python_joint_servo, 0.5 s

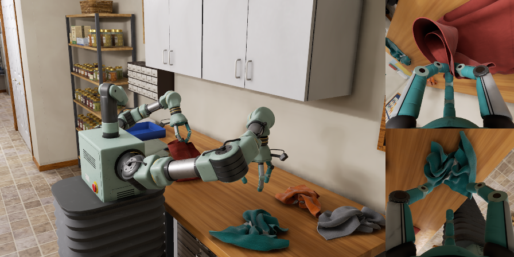R joints 134 65 -115 101 -115 127 -11, 421 -407 210, 0 0 -100, -100 0 0, 74, tips 0 -45 146, 39 22 146, -39 22 147. L joints 86 52 -61 94 -108 117 97, 500 234 175, 0 -49 -87, 0 87 -49, 4, tips 0 12 144, 7 -4 142, -8 -6 143. Torso joints 391. Base. Camera -442 -1302 765, 52 81 -28, 84 -54 1
right.servo_j([2.340, 1.139, -2.002, 1.769, -2.006, 2.220, -0.189])
right.gripper.move(0.074)
right.move_thumb(0.000, -0.045, 0.146)
right.move_index(0.039, 0.022, 0.146)
right.move_middle(-0.039, 0.022, 0.147)
left.servo_j([1.508, 0.913, -1.073, 1.634, -1.893, 2.043, 1.697])
left.gripper.move(0.004)
left.move_thumb(0.000, 0.012, 0.144)
left.move_index(0.007, -0.004, 0.142)
left.move_middle(-0.008, -0.006, 0.143)
torso.move(0.391)
base.move(0.000, 0.000, 0.000)

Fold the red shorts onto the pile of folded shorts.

right.servo_j([2.339, 1.138, -2.002, 1.769, -2.006, 2.220, -0.189])
left.servo_j([1.259, 1.046, -0.969, 1.507, -1.688, 1.881, 1.461])
left.gripper.move(0.013)
left.move_thumb(0.000, -0.009, 0.131)
left.move_index(-0.015, 0.009, 0.124)
left.move_middle(0.016, 0.010, 0.124)
